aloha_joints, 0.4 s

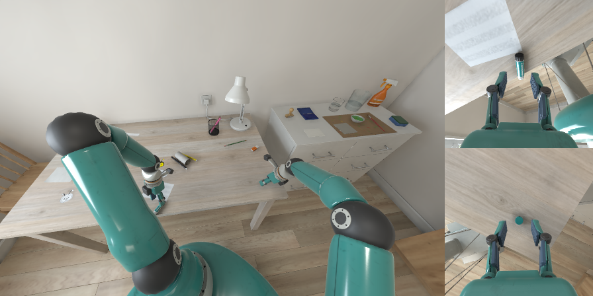R joints -22 67 70 0 36 -53, 587 110 66, 10 38 -92, 96 -27 0, 48. L joints 57 16 130 -43 33 -13, 176 474 65, -24 -2 -97, 8 -100 0, 46. Torso joints 524. Camera 125 48 751, 54 41 -73, 60 -80 0
[0.995, 0.283, 2.269, -0.754, 0.580, -0.230, 0.48, -0.382, 1.167, 1.229, -0.002, 0.635, -0.933, 0.50, 0.524]

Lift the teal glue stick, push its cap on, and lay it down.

[1.019, 0.342, 2.267, -0.791, 0.533, -0.129, 0.40, -0.375, 1.217, 1.203, -0.001, 0.612, -0.942, 0.39, 0.524]
